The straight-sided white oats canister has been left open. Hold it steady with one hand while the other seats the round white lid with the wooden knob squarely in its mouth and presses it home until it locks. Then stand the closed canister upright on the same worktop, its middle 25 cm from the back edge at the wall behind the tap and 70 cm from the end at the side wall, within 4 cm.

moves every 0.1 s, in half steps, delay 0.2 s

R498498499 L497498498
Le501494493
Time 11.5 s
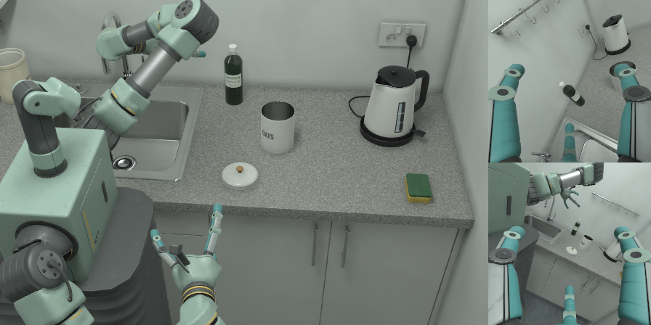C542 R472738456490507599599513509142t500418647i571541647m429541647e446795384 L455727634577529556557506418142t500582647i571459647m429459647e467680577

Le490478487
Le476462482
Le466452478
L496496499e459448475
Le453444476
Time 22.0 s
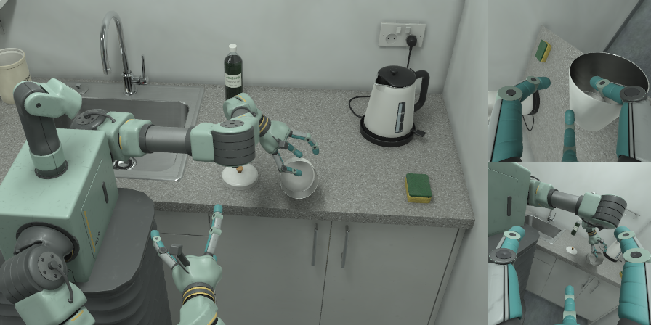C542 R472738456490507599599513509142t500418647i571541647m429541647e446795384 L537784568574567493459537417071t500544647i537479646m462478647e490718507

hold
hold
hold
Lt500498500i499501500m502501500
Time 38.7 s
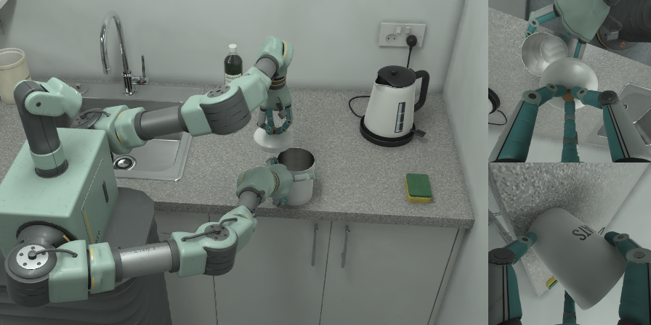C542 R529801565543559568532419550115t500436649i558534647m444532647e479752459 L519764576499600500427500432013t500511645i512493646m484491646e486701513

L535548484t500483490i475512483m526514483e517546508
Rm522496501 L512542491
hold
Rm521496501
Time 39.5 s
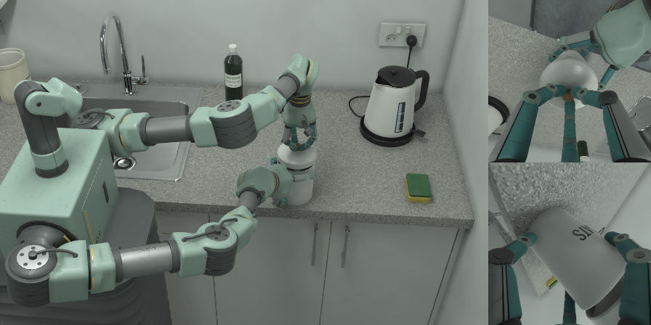C542 R529801565543559568532419550115t500436648i558534647m444533647e480752459 L532773570500600500427500432013t500511645i512493646m484491646e490710514

Rm522496500 L497502498
L495508496
L495512496
Rt500502500 L495516496
Rm521497500 L497518498
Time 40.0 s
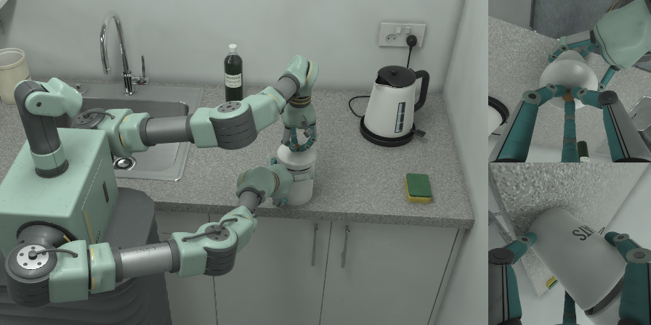C542 R529801565543559568532419550115t500436648i558534647m444533647e480752459 L532774570500600500427500432013t500511645i512493646m484491646e490711513

Rm521496501 L497520498
L497520498
Rt500502501m522496501 L497520498
L497520500
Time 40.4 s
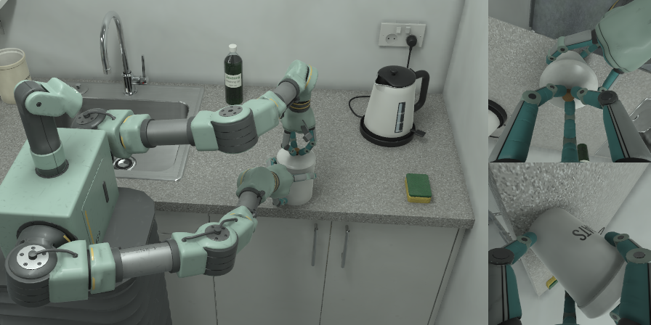C542 R529801565543559568532419550115t500436648i558534647m443533647e480752459 L532778570500600500426500432013t500511645i512493646m484491646e490713513

L497522500i475511483
Ri478494501 L497524500
Lt500482489i476514483m525514484
hold
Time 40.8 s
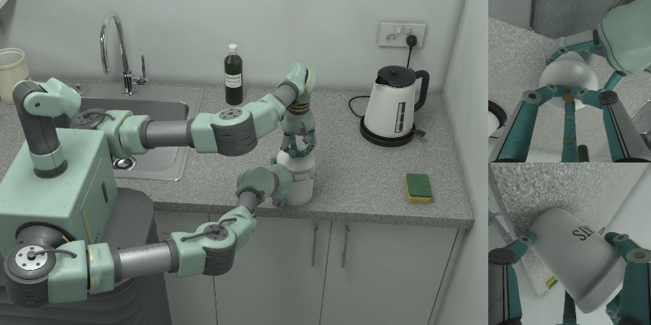C542 R529801565543559568532419550115t500436649i557534647m443533647e479752460 L532779570501600500426501432013t500511645i512493645m484492645e491715512

hold
L497516500t500490495i487507492m513507493
L497512500t500499500i499500500m501500500
Rt500501500 L497508500t500501500i501499500m499499500
Ri484495501m515495501 L497506500t500502500i502499500m498499500
Ri494498501m506499501 L497504500t500503500i503498500m497498500
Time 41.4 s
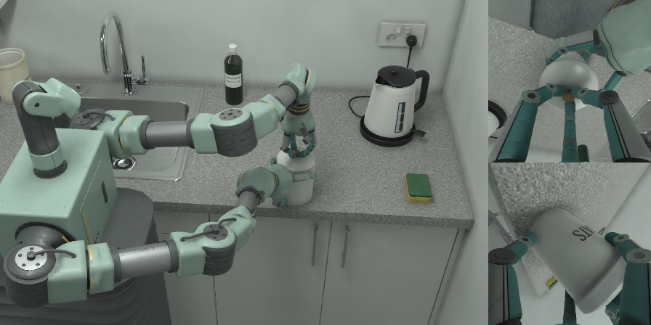C542 R529801565543559568532419550115t500436649i557535647m443533647e479752460 L532779570501600500427501432015t500512645i514493646m483491645e491715512

Rt500499500i501500500m499500500 L497492500t500500499i499500500m501500500
Rt500498500i502501500m498501500 L496468499t500511501i508494501m493495501
Rt500496500i502502500m497502500 L496446499500500497500t500522501i517489501m485490501e494466508
Rt500495500i503502500m497502500 L492434501497500490500t500527501i522487500m478487501e489456504
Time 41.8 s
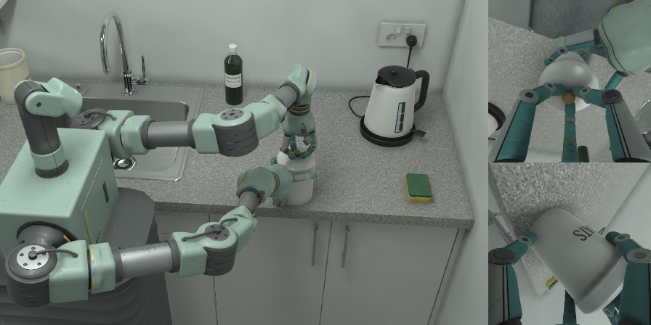C542 R529801565543559568532419550118t500435649i559535647m442534647e479752460 L532780570500600500426500432020t500515645i516492646m481490646e491715513

Rt500486499i510505500m489506500 L487440500495500483500t500528500i524486500m476486500e487456500
Rt500488499i510505500m489506499 L480462502491498473500t500526500i524486500m475486500e486466492
Rt500490498 L478482503490498464500t500527500i525486500m475486500e487472490
Rt500494498i503501500 L473500505489498459500t500527500i525486500m475485500e491478493
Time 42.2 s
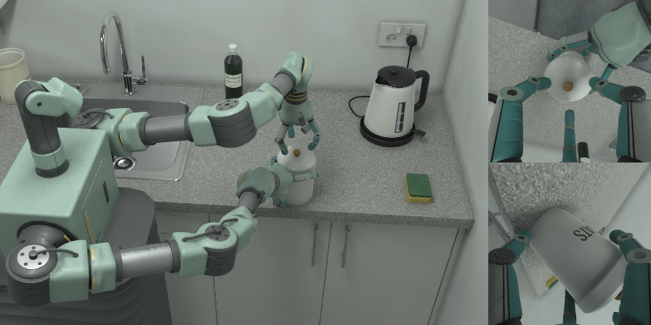C542 R529801565543559568531419550137t500425649i566539647m434538648e479753459 L531770570506600498427503432077t500547647i539478647m458476647e489709513

R495496493 L473504505488498457500t500524499i521488499m480488497
R484484478t500494498 L473506505488500457500t500512500m490494498
R472470455t500494498 L475506506488498457500t500506500i506496499m497498499
R456452430t500495498 L473508505489498456500t500504500
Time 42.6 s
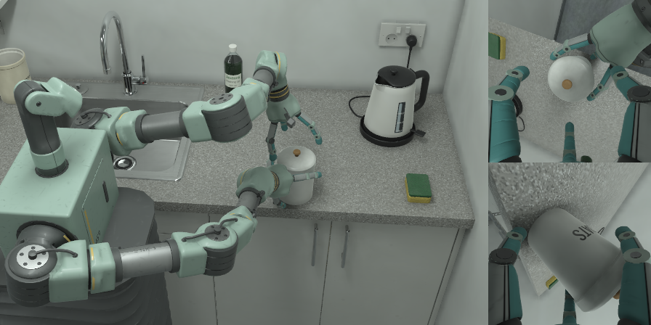C542 R529801565543559568531419550142t500420647i572542646m429541647e480752459 L528770571529595491429515431142t500579646i568461647m430459646e487703511

R444442413t500500499 L473506505489498456500t500502499
R435442401t500502501 L472506503489498456500e501478544
R432448396t500502501 L472506506488500457500t500499500
R431460393 L474506507488500457500
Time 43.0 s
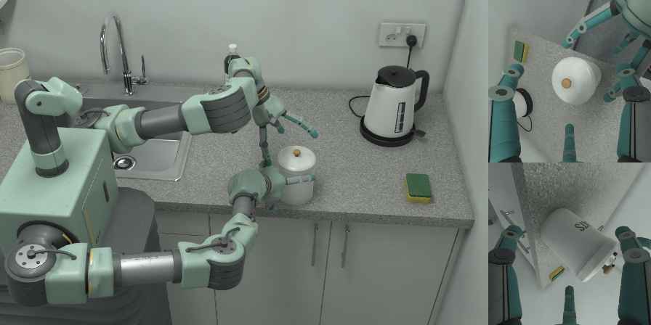C542 R522794554544559568531419550142t500415645i572542647m429541647e484749447 L525771572552584485435527429142t500584646i572458646m428458646e486700513

R430470392t500501500 L474508507489500459500
R431476393 L475508506489498459500
R435480398 L478508503490498461500
R445482414 L480504502492498468500
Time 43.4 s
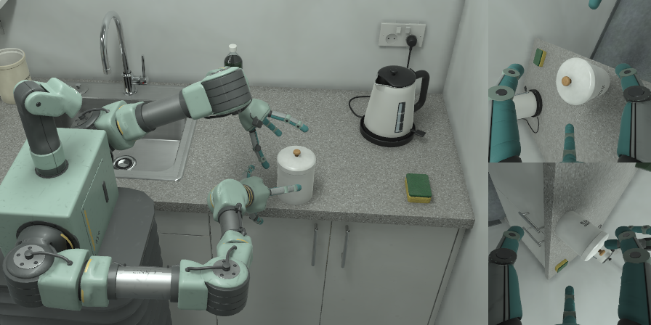C542 R511787536544558568531419549142t500417646i572542647m429541647e486744429 L522773573571568480444537426142t500583646i572458646m428458646e486695524

R458486434e491500440 L486502502494500475500
R472490461 L489500501
L494498501498500493500
hold
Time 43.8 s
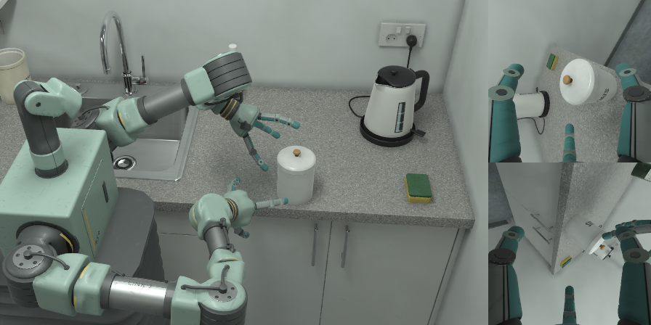C542 R503785523544558568531419549142t500417646i572542647m429541647e485742414 L520773574582553478452543423142t500583646i572458646m428458646e486693538

hold
L516520492
L535542487e524552476
L560566478
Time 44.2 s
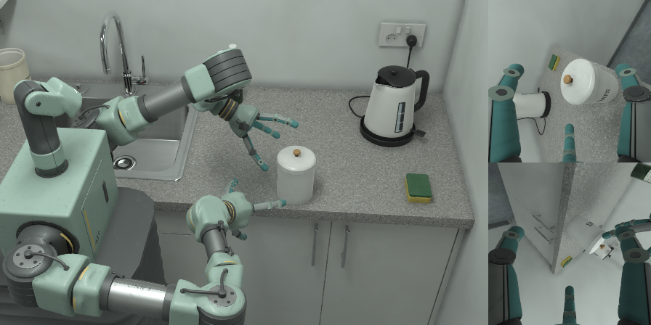C542 R502785521543559568531419550142t500417646i572542647m429541647e484742412 L520773574583552478453543423142t500583646i572458646m428458646e486693540

L574570477
L571560477
L559542480
L535520487
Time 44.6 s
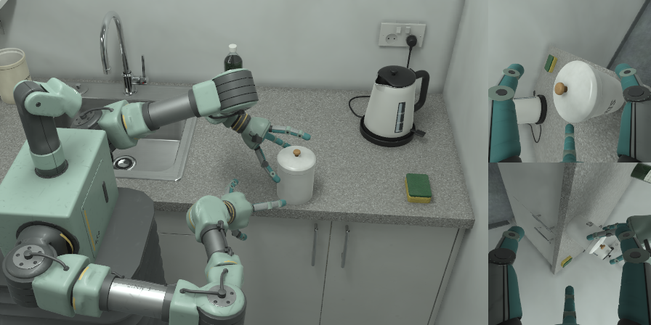C542 R502785521543559568531419550142t500417646i572542647m429541647e484742412 L530784571582552477452543423142t500583646i572458646m428458646e491703536

L515506491
hold
Lt500495501i497502501m505503501
Lt500487501i490506501m512507501
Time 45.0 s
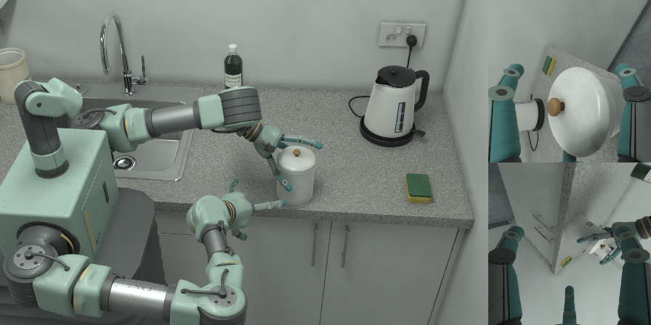C542 R502785521543559568531419550142t500417646i572542647m429541647e484742412 L536788569583552478452543423142t500583646i572458646m428458646e493711530

Lt500488500i489507500
Lt500491499i490506500m510506500
Lt500494499i491505499m498499499
Lt500494500i490506500m496498500
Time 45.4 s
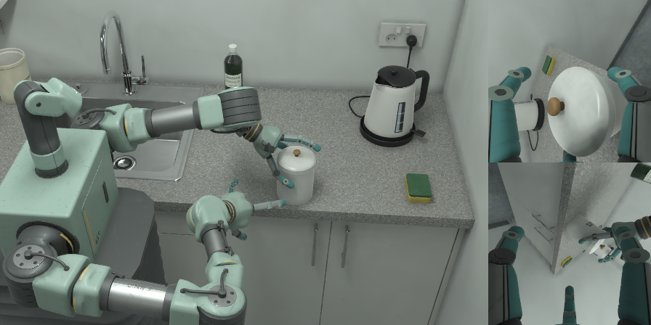C542 R502785522543559568531419550142t500417646i572542647m429541647e484742412 L536788569583552478452543423125t500571647i561465647m439465647e493711530

Lt500507500i490506500
Li489506500
Li490506500
Li490506500
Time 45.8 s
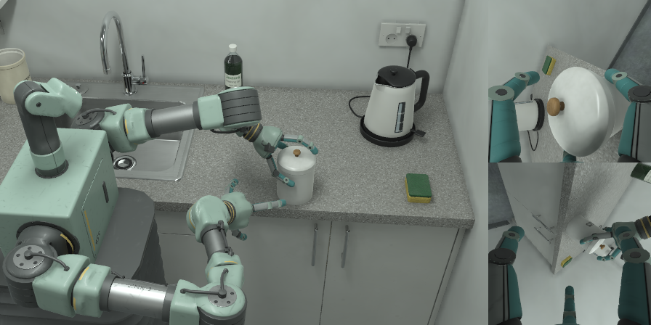C542 R502785521543559568531419550142t500417646i572542647m429541647e484742412 L536788569583552478452543423119t500571647i550471647m436463647e493711530

Lt500490500i497502500m506503501
Lt500491500i498501500m502501500
Lt500485500i497501500m509505500
Lt500488500m498499500
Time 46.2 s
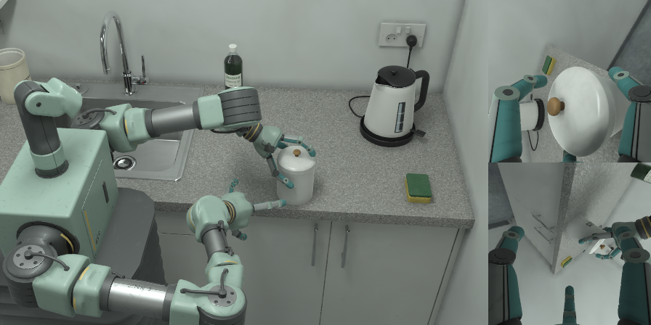C542 R502785521543559568531419550142t500417646i572542647m429541647e484742412 L536788569583552478452543423110t500570647i541476647m438464647e493711530

Lt500498501i497502500m502501501
Lt500496501i493504499m509507502
Lt500494501i488507498m518513503
Lt500491500i489507497m516511502
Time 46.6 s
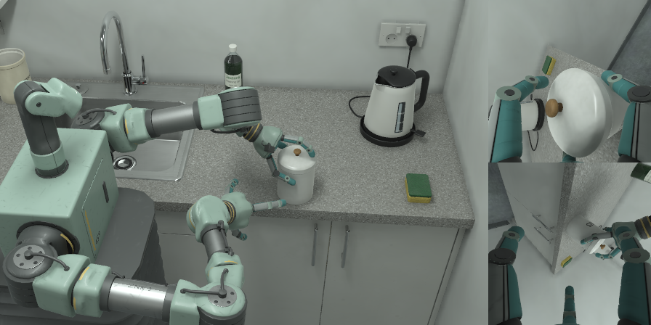C542 R502785521543559568531419550142t500417646i572542647m429541647e484742412 L536788569583552478452543423104t500563647i538478647m438463647e493711530

Lt500485499i489507497m517512500
Lm515513500
Lt500485500i495503499
Lm514514501
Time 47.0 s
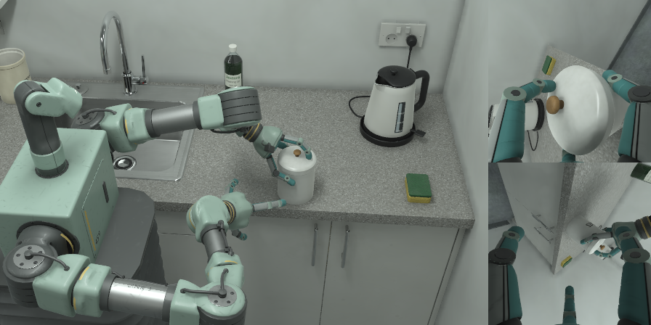C542 R502785522543559568531419550142t500417646i572542647m429541647e484742412 L536788569583552478452543423093t500564647i528484644m443464647e493711530

hold
hold
Lm514515501
hold
L496494499m513516501
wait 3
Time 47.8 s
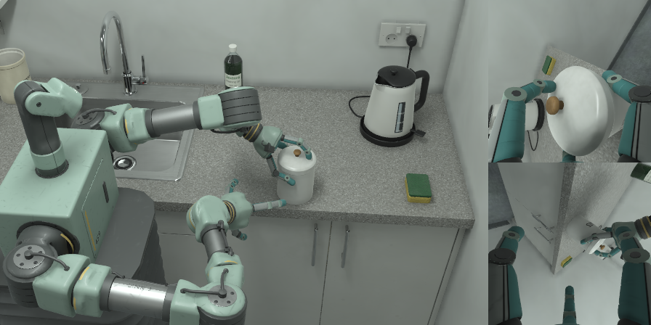C542 R502785521543559568531419550142t500417646i572542647m429541647e484742412 L536788569583552478452543423093t500563646i527484644m442464646e493711530

L496470502
L491446508
L479434530500494500500
L465442554500490500500e486456537
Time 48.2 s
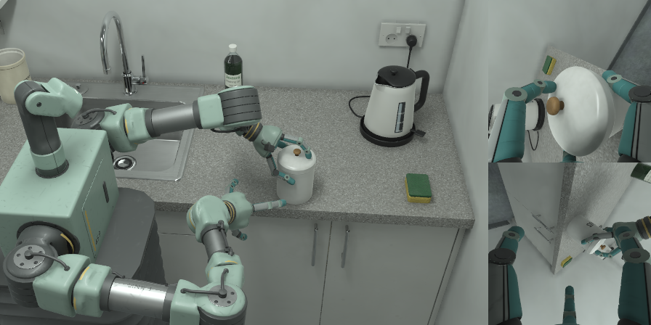C542 R502785522543559568531419550142t500417646i572542647m429541647e484742412 L536787570583552478453543423093t500563646i527484644m441465646e493711530

L449464585500484500500e491470567
L441480604500480500500e493484583
L437492616500478500500e493498593
L436498617500478500500e492504595
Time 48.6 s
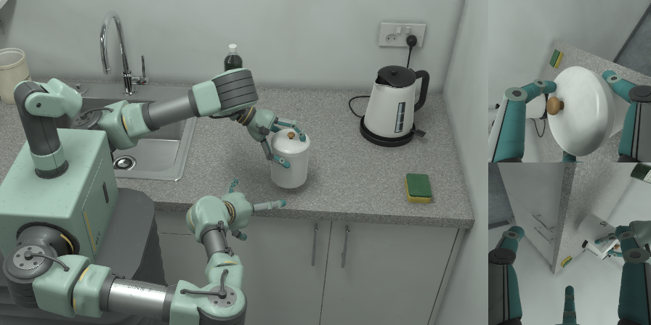C542 R502785521543559568531419550142t500417646i572542647m429541647e484742412 L531778579584552483457543420093t500563646i527484644m441465646e490703536

L434498616500478500500i497502499m514516501e488510597
L433496615501478498500e485506590
L433496615503476500500e482512588
L434496616503476500500
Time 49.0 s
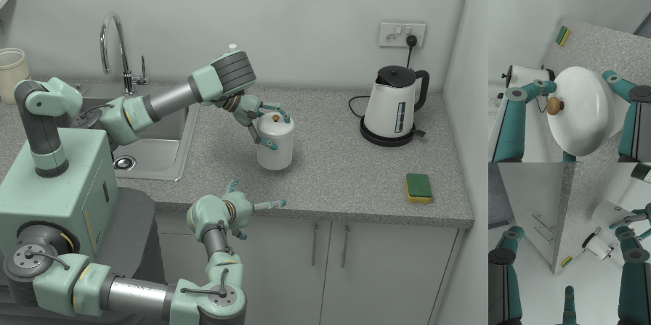C542 R502785522543559568531419550142t500417646i572542647m429541647e484742412 L521779600585552493468542415093t500563646i526483644m441465646e489702552

L434496616502476501500
L434496616500478500500
L434498616500478500500
L436498615500478500500i499503500
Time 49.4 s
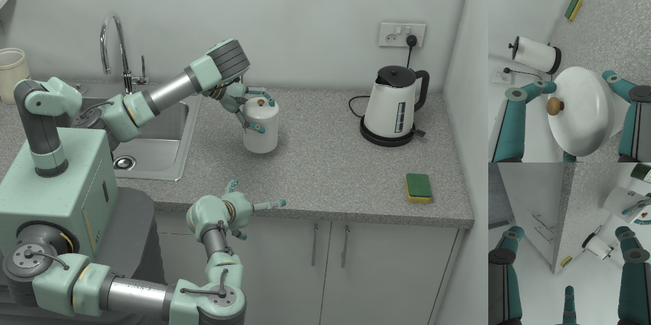C542 R502785521543559568531419550142t500417646i572542647m429541647e484742412 L511779620586552505479543412093t500563646i526483644m440465646e485703567

L436502610500478500500
L441506604500478500500
L451522586500482500500e477540556
L462536562502486501500
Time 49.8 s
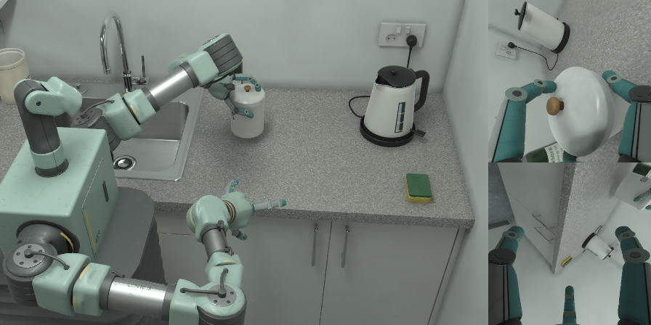C542 R502785522543559568531419550142t500417646i572542647m429541647e484742412 L500780640584552515490542410093t500563646i527484645m440465646e480707581

L476546534
L487544513
L494528501
hold
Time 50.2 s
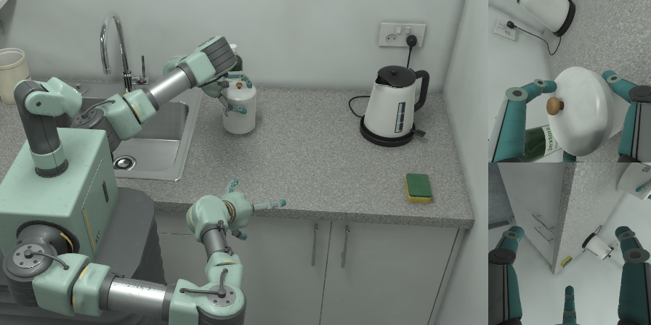C542 R502785522543559568531419550142t500417646i572542647m429541647e484742412 L495786651583552521497543410093t500563646i527484645m440465646e477714589

L497500498500500500500
L497500498
Lt499486500i498501499
hold
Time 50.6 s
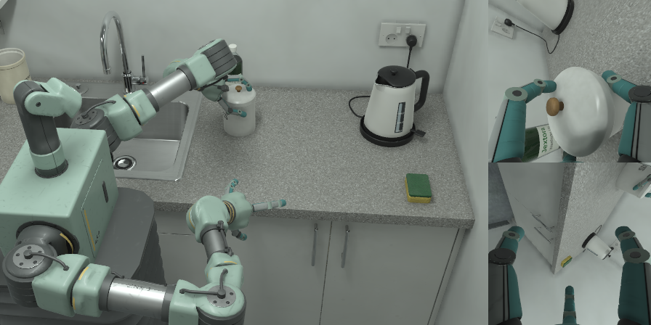C542 R502785521543559568531419550142t500417646i572542647m429541647e484742412 L495789651583551522497543410093t500563646i527484645m440465646e477716591

L498496499
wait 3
L497496498
hold
hold
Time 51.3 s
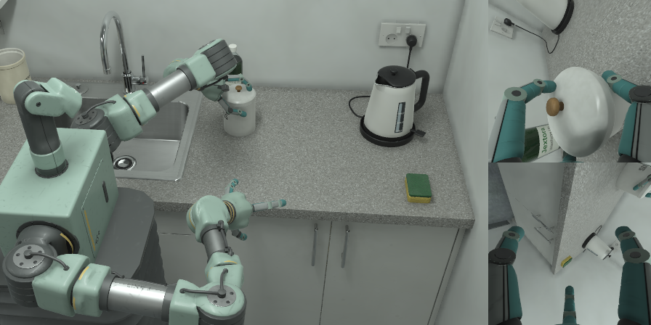C542 R502785522543559568531419550142t500417646i572542647m429541647e484742412 L495789651583552522497543410093t500563646i527484644m441465646e477716591

hold
Lt499490501i499500500m511510502
Lt500497500m503503501
Lt500501500i501500500m499500500
Lt500503500i502499500m498499500
Lt500504500i504498500m497499500
Lt500504499i505497500m497499500
Lt500509500i520489502m490495500
Lt500515500i534481502m484492495
Lt500516499i533482502m483491492
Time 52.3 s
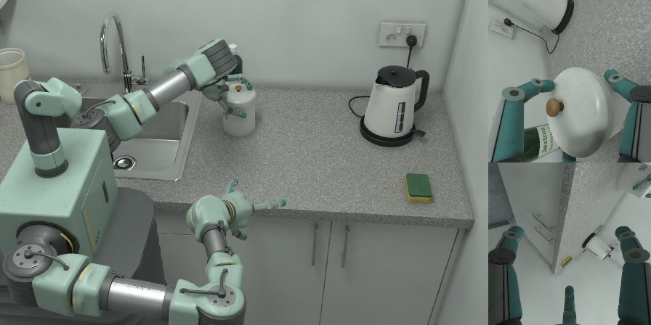C542 R502785521543559568531419550142t500417646i572542647m429541647e484742412 L495789651583552522497543410102t500567646i531482645m437462646e477716591

Lt500508500i524487499m491495494
Li513493498m498499498
Lm503502503
Lm505503504
